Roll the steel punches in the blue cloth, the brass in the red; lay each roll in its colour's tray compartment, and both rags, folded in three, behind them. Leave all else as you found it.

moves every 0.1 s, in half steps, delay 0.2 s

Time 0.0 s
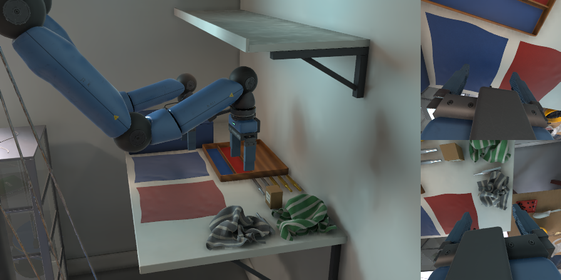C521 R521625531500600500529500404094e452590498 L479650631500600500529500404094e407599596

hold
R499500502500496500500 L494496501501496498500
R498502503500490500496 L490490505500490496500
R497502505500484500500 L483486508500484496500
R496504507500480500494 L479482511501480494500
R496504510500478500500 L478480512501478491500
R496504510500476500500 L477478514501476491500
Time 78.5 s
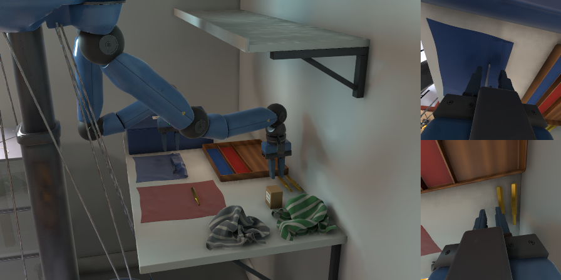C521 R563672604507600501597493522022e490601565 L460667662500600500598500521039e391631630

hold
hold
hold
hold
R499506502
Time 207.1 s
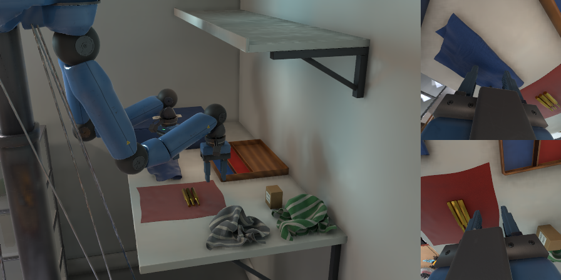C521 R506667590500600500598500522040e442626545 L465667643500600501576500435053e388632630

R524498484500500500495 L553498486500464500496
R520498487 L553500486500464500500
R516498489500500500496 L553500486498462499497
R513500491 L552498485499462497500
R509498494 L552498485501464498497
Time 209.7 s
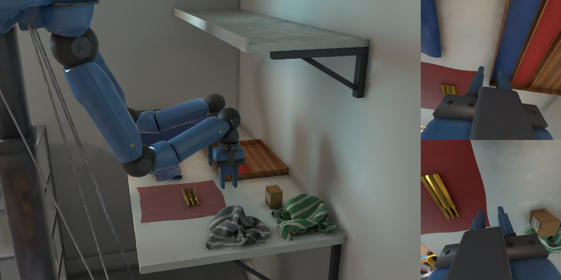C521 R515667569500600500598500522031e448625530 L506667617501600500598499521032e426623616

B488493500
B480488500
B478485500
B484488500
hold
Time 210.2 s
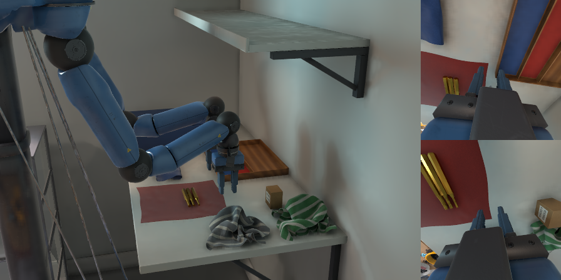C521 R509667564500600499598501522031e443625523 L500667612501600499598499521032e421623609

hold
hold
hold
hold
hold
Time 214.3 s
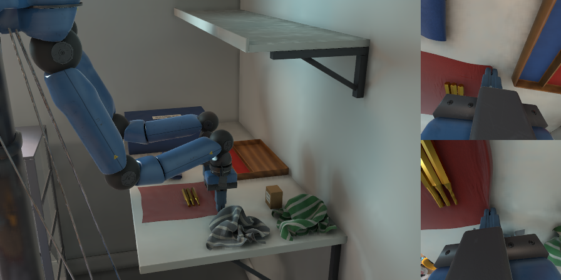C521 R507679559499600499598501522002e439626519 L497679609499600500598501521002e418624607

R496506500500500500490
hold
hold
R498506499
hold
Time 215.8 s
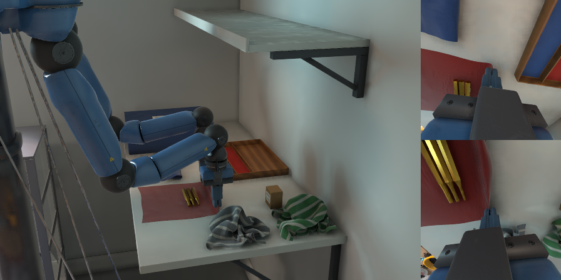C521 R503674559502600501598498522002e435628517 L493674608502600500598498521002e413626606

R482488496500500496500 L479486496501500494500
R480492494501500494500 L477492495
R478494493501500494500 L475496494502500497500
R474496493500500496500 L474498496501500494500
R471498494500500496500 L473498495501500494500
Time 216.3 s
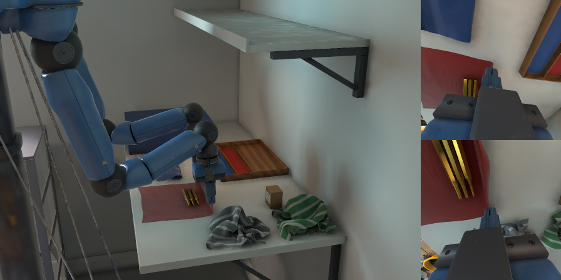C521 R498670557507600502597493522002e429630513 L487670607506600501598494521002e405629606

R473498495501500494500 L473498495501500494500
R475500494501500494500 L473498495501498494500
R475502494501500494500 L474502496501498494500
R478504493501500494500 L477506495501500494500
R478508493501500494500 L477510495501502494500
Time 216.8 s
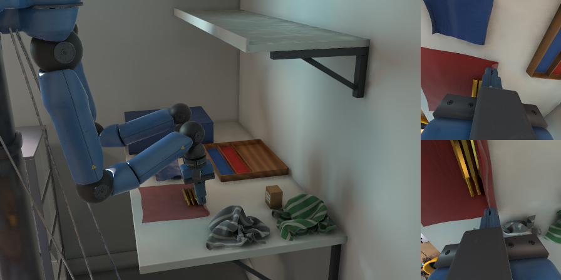C521 R490670556513599503597487522002e421631509 L479670605513599502597487522002e395631605

R479512496501500491500 L477512495501500494500
R482514496 L479512496501500494500
R483512494501500494500 L480510497501500494500
R486510496 L485510498
R489508498500500496500 L488508497502500497500
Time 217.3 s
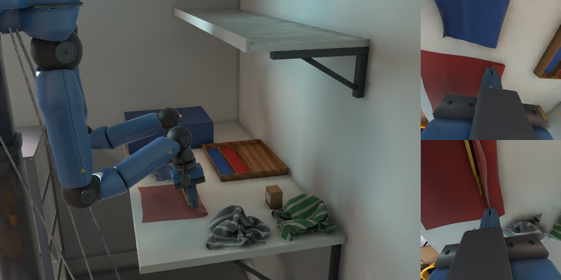C521 R485674554519598504596481521002e413632503 L474673604519598503596481521002e385632605

R494504499 L494506499
hold
L499500502
hold
hold
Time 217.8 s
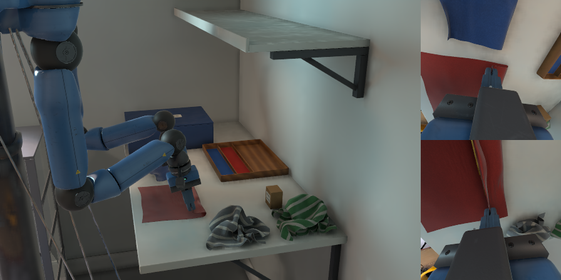C521 R484674554520598504596480521002e411632502 L472674604520598504596479521002e382632605

hold
R498500499500500500510 L498500499500500500505
R497500498500500500509 L496500500500500500508
R496500500 L496500500
R493500500500500500513 L494500501500500500514
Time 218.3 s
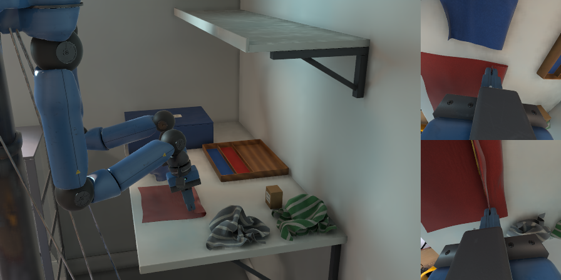C521 R483674554520598505596480521003e411632502 L472674604520598504596480521002e382632605

R493500500 L494500499
R494498499500500500508 L494500499500500500503
R496498500 L494498499
R494494501500500500505 L496494500500500500504
R491486499499500502500 L494486499499500502500
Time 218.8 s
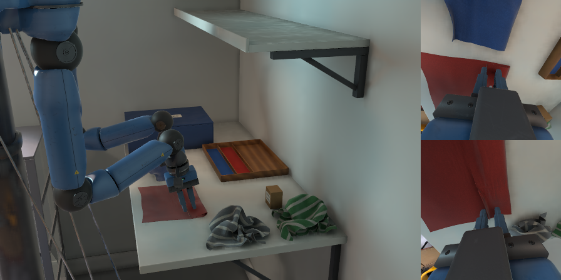C521 R482674554520598505596480521023e410632501 L470674603520598504596480521023e380632605

R487476499499500506504 L489476498499500506505
R482474498499500509500 L485472498499500509500
R479476496498500511500 L480476497498500511500
R471486494498500511500 L473486495498500511500
R459494493498500511503 L462496493498500511500
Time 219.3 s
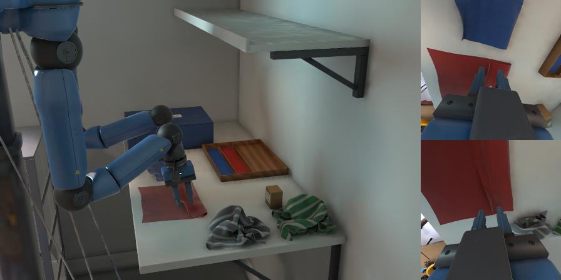C521 R477668553513599503597486522027e411632501 L466668603513599503597486521028e381632605

R447498490496500510500 L453500489498500511500
R442500487496500510500 L446500488496500510504
R444500488499500509500 L446500488496500510500
R447502490499500509500 L450500490499500509500
R453506492499500506500 L456504491499500506500
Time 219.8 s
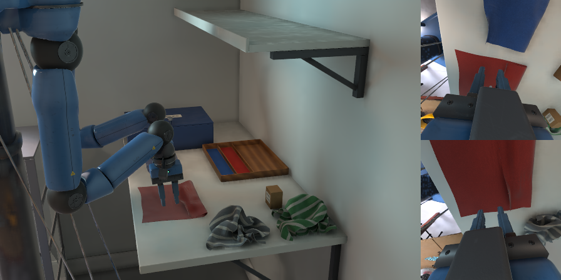C521 R463668550505600501597495522030e406631496 L453668600504600500598496521028e375632606

R459508493499500506500 L462510493500500504500
R462514493 L465516492500500504500
R467518493500500504500 L468518491
R473518495 L474516493499500502500
R479514496 L480512497
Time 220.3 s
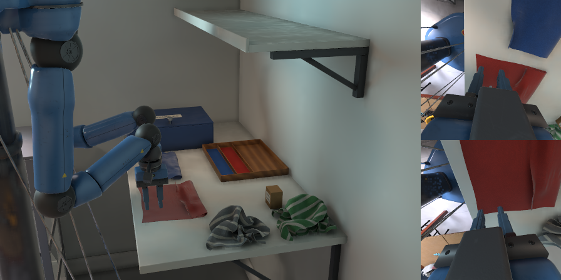C521 R453671549501600500598499522030e401630490 L444671598501600500598499521032e366631607

R487508499 L489508498499500502500
hold
hold
hold
hold
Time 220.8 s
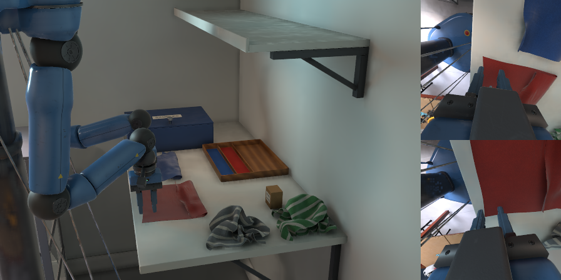C521 R450673548500600500598500522030e400630488 L441673597500600499598500521032e363630608

hold
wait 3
R498506499500506500500 L498506499501494498500
R498514499500510500500 L496512500501490498500
R497516498499510497500 L493516500501490498500
R497516498499510497500 L494518499499490497500
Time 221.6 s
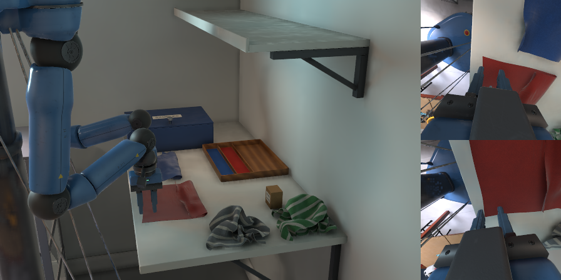C521 R450675548500600500598500518030e400630487 L441675597501600500597499525032e362630608

R497514498501510498500 L496516500499490497500
R498512499501508498500 L498512499501492498500
R500510500 L498508499
R500508500500504500500 L500508500500496500500
R500506500 L500506500
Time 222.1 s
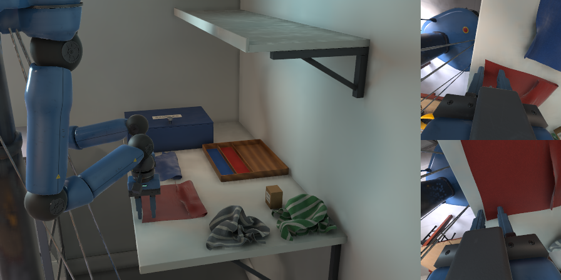C521 R449678548502600500599498511030e399629486 L440678597502600500595498532032e360629609

R500506500 L500504500
R500504500 L499504502
R500506500 L499506502
hold
hold
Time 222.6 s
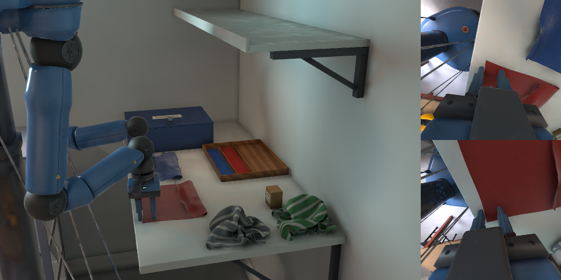C521 R449679548502600500600498509030e399629486 L440679597503600500594497533032e360629609

R503504499500500500496 L502506501499500502495
R504504500500500500490 L503506502499500502490
R504504500499500502490 L503506502499500502490
R507504500 L505506503500500500490
R507504500501500503497 L506506501
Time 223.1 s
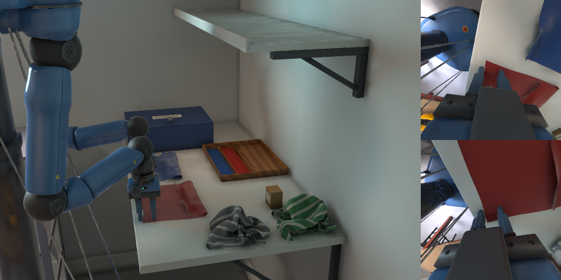C521 R450679548502600500600498509020e399629486 L440679597502600500594498534031e360629608

R504504500502500501494 L503506502499500502493
R504504500 L505506503
R504504500499500502497 L506506501499502502490
R507504500 L506506501
R507504500499500502497 L505506503501500503492
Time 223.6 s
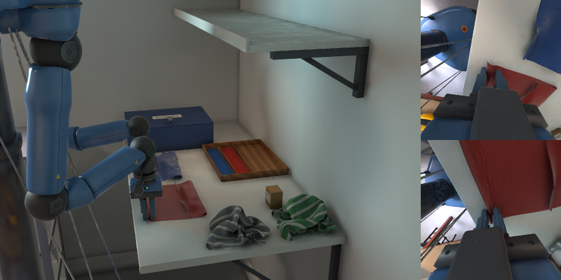C521 R451679548502600501600498509011e399630487 L442679598503600500594497533017e362630608

R506504501 L505506503
R504504500500498500497 L505506503499500502497
R506504499 L505506503
R507504500 L505506503
hold
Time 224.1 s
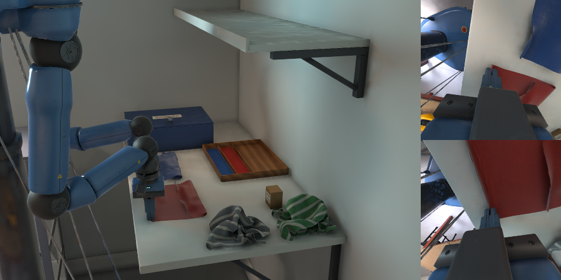C521 R453679548501600500600498510002e400630488 L443679598502600500594498533002e363630607

hold
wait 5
R503498499 L502500501
R503492499 L503494502
R504484500500498500500 L504486500500502500500
R504480500 L504480500500504500500
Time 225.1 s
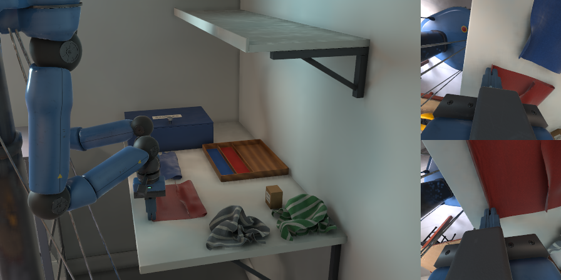C521 R453679548501600500600499510002e400630489 L444679598501600500594499533002e364630607

R509476501501498498500 L508476503501504498500
R515474502499496497500 L515474502
R524472503500496496500 L521472504502502497500
R532472506500496496500 L529472506501504494500
R536474506500498496500 L533474507501504494500
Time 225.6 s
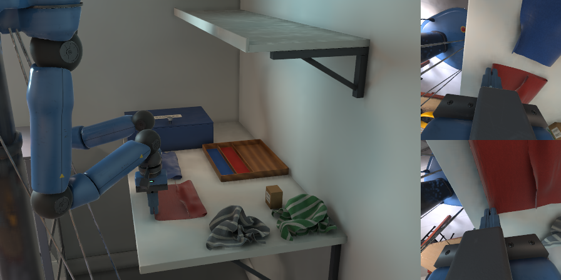C521 R456673549503600501599497512002e402631491 L446673599503600500595497531002e368631607

R538478507500498496500 L535478508
R540484508500496496500 L535484508502502497500
R542488508500496496500 L538488507502504497500
R545488507500496496500 L542488508500504496500
R547490508499496497500 L545490507499504497500
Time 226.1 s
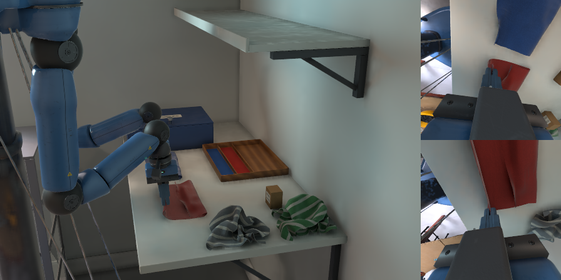C521 R466667551507600502599493516002e407632498 L455667600507600501596493528002e376632606

R549492509499496497500 L547492508501504498500
R551492509 L549492509502504497500
R549494509499498497500 L547494508
R547496508499496497500 L544498509500502500500
R544500509 L544500509500502500500
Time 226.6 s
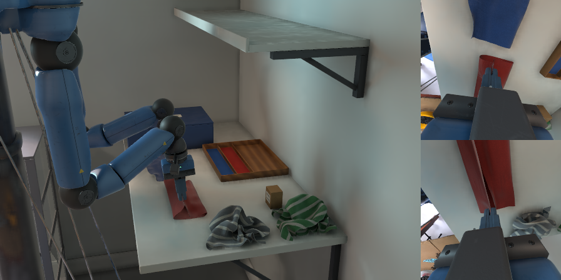C521 R480664553509600502598491518002e416632506 L468665603510600502597490524002e388632605

R544502509499498502500 L542500508500502500500
R544504509500498504500 L541502509501502503500
R544504509500500504500 L541506509500502504500
R542506508500500504500 L540508508499502506500
R538508507499498506500 L538508507497502508500
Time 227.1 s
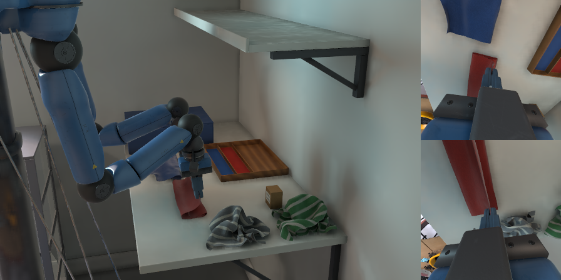C521 R492665556507600502598493521002e426630512 L480665605508600501597492522002e400630605

R533508507499498506500 L533508507499500506500
R529508506499500506500 L529508506500500507500
R523510505499500506500 L523510505500500507500
R521514504499500506500 L520512506499500506500
R518516504497500508500 L518516504499500506500
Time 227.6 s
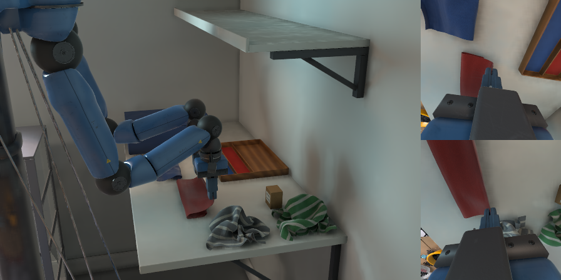C521 R502667558501600500598499521002e436627517 L490668607501600500598499522002e412626606

R515516502497500508500 L517518503497500508500
R513516501499500506500 L513518501497500508500
R511516502499500506500 L511516502499500506500
R506514501499500506500 L506514501499500506500
R504514500499500506500 L503512502499500506500
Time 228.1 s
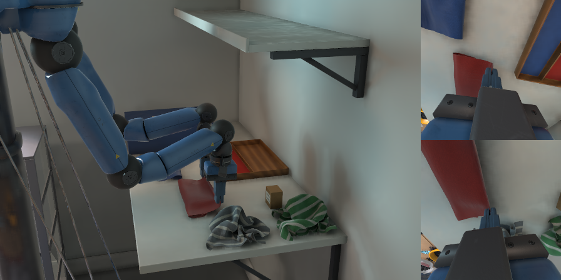C521 R506672559494600499597506521002e442625520 L494672608494600498597507522002e419623607

R504512500499500506500 L502512501499500506500
R502512501499500506500 L502512501499500506500
R502510501499500506500 L502510501499500506500
R502506501500500504500 L503506499500500504500
hold
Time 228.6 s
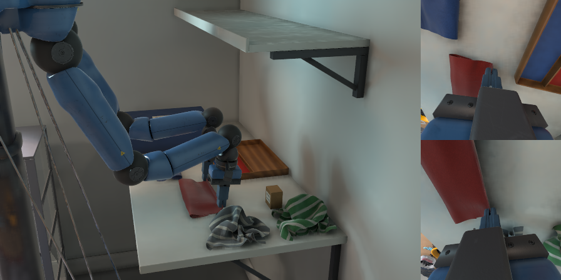C521 R507676559487599497597513521002e445623521 L495676608487599496597514522002e423621607

R498502499 L500500500
hold
hold
hold
hold
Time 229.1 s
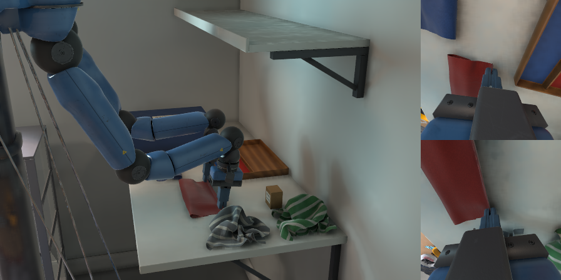C521 R507677559486599497597514521002e446623521 L496677608486599497597514522002e424621607

hold
R499498497
hold
hold
R500500500
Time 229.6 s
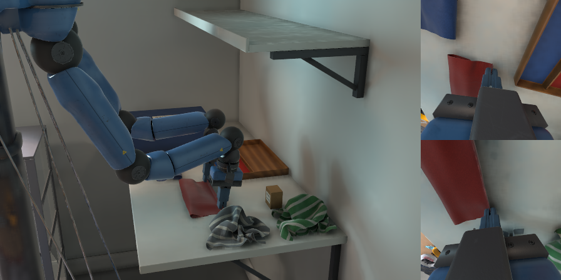C521 R507676559486599497597514521002e446623521 L496677608486599496597514522002e424621607

hold
hold
hold
hold
hold
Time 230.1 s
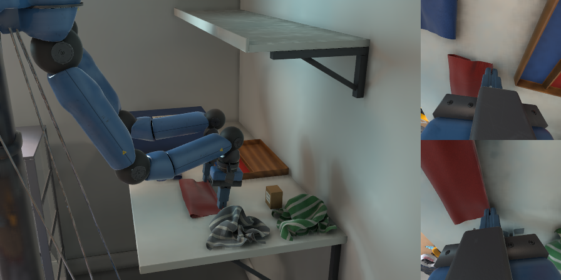C521 R507676559486599497597514521002e446623521 L496677608486599496597514522002e424621607

R503500499 L502500501
R506500501 L506500501
R508500503 L508500503501500498500
R509500501501500498506 L508500503501500498505
R507500500 L506500501
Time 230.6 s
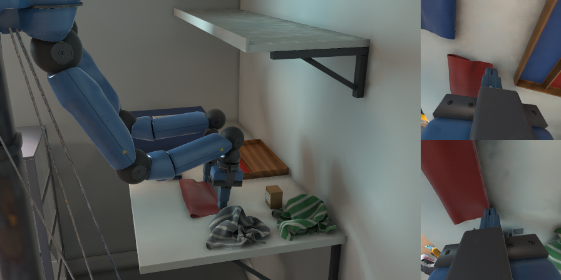C521 R508677559486599497597514521002e447623522 L497677608486599497597514522002e425621607

R504500500499500497508 L506500501501500498508
R506498501 L504500500
R505498503501500498506 L504500500499500497506
R503500502501500498500 L504500500
R504500500501500498504 L504500500501500498504
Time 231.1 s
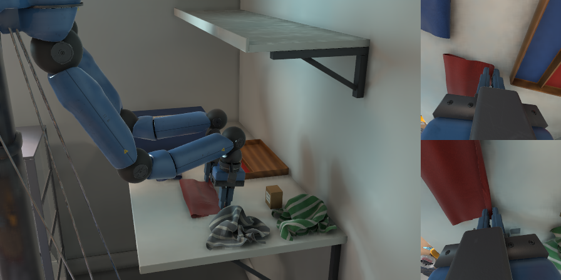C521 R510677559488599497597512521015e447622522 L498677609488599497597512522016e425620607

R504496500 L504496500
R504494500 L504494500
hold
R500498500
hold
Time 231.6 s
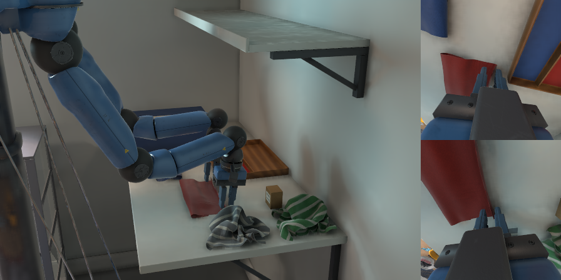C521 R511676560489599498597511521020e448622522 L500676609489599497597511522020e426620607

hold
L500496500
R500490500e498490499 L500488500e497492501
R500474500e498474499 L500474500e497474501
R500458500e500462500 L498458499e497462501
R498450499e500460500 L498452499e497460501
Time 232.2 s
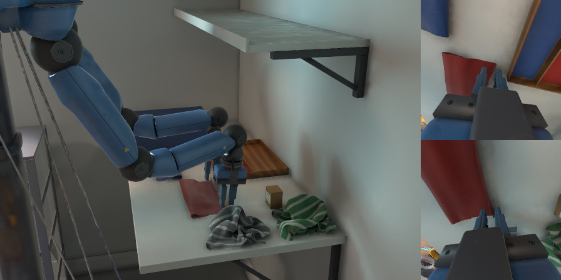C521 R512672560489599498597511521020e448619522 L500672609489599497597511522020e426617607

R498452499e500460500 L498454499e498462499
R500462500e497460501 L499460502e499460502
R500476500e497464501 L500476500e499464502
hold
L500500500
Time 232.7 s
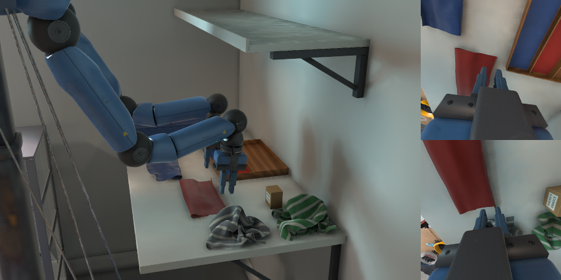C521 R511662559489599498597511521020e448609522 L499662609489599497597511522020e426606607

hold
hold
hold
B501501500
B506505500
B513511500
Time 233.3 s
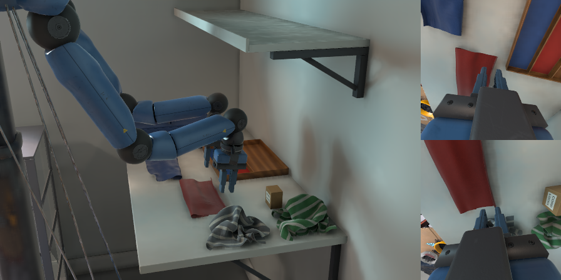C521 R511662560489599498597511521020e448608522 L499663609489599497597511522020e426606607

R502502504498500499500 B520517500
B525522500
B528525500
B529526500
B528525501
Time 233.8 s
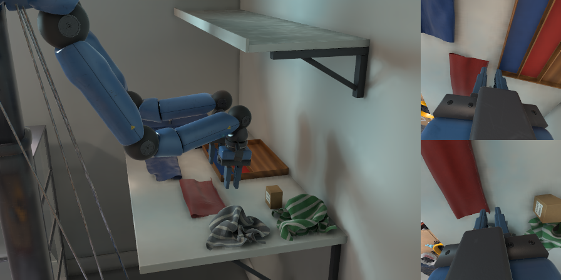C521 R519662572490599498597511521020e456608535 L507663622489599497597511522020e434606620

B525522501
B521518500
B516513499
B509507500
hold
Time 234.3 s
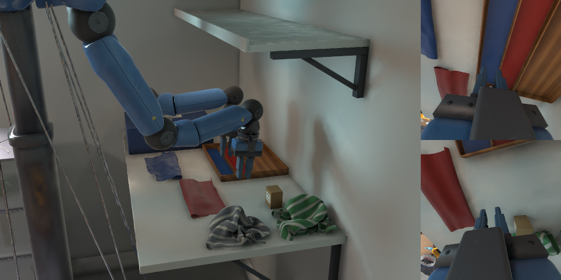C521 R528662586489599497597511521020e465608549 L516663636489599497597511522020e443606634

hold
hold
hold
R501500503
hold
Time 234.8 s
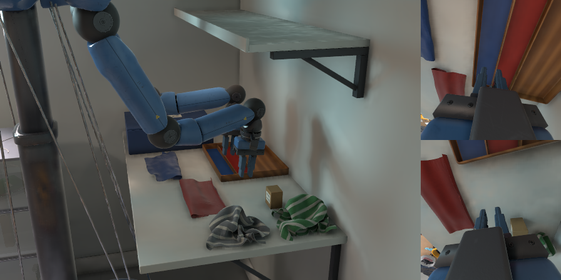C521 R529662587490599498597511521020e465608550 L516662636489599498597511522020e443606635

hold
hold
hold
R481498512501500498507 L481496512501500498507
R461498528502500497515 L463496529500500496515
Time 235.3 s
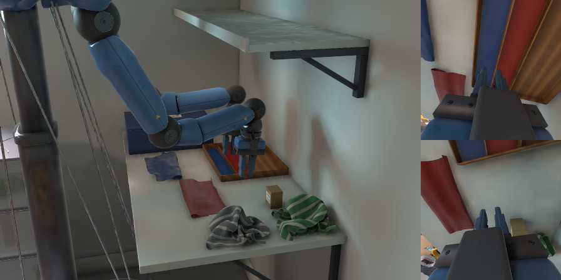C521 R529662588490599497597511521020e465608550 L517663637489599497597511522020e443606635

R449498539500500496500 L450498542500500496500
R441496546500500496519 L444498548500500496522
R435496547501500494500 L439496549501500494500
R433498547501500494507 L436496550501500494508
R434498546502500497500 L435498547502500497500
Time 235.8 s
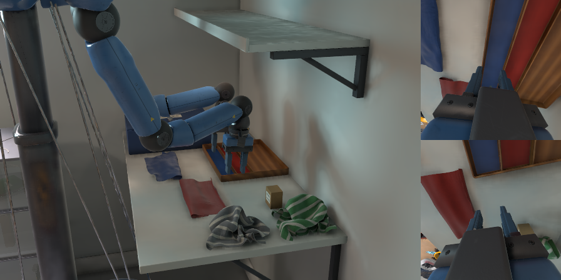C521 R515662598494600498597506522042e456612550 L504662648494600498597506522042e429613638

R434498541502500497506 L436500542502500497506
R433502539502500497500 L434502537
R430506536501500498507 L432504533501500498506
R426508536501500498500 L428508533501500498500
R421512536501500498506 L424512530501500498507
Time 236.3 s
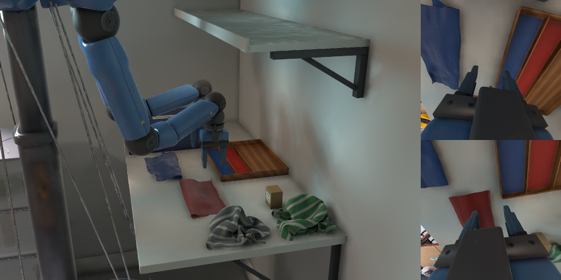C521 R496662609498600500598502522062e446615549 L486662659498600499598503522062e411617637

R420514533501500498500 L424514528501502498500
R422516531501500498507 L425516526501502498506
R427516530 L429516524
R436514526500500500506 L437516522500500500507
R450512520 L449512518
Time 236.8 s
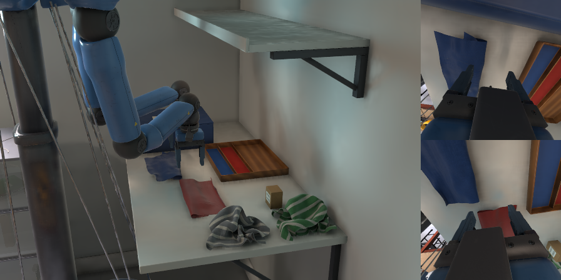C521 R477666618500600500598500521075e439616548 L467665666500600499598500521075e394618631

R462508516 L462508512
R479504508 L480504506503500499500
hold
hold
hold
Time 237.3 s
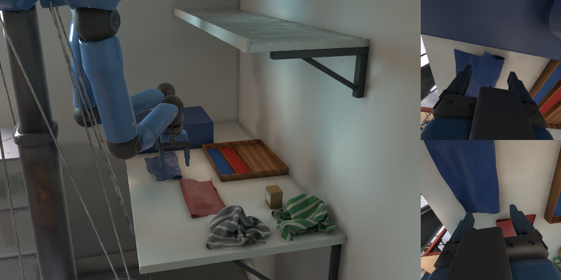C521 R466668622500600500598500521081e437616548 L456668670500600500598500521082e389618627

hold
L500500500
R501500503 L501500503
hold
hold
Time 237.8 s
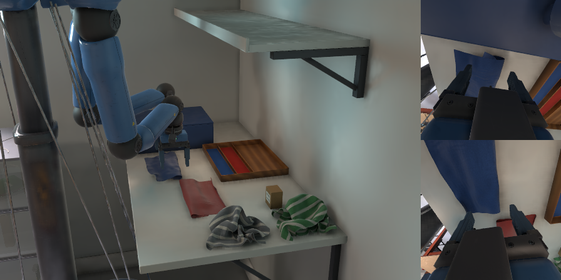C521 R466668622500600500598500521081e437616548 L457668670500600500598500521082e389618627

hold
R500506500500500500496 L498506499500500500497
R500512500501500498493 L499514497
R500518500 L499518497
R501520498500500500489 L501520498
R503522499 L501524498
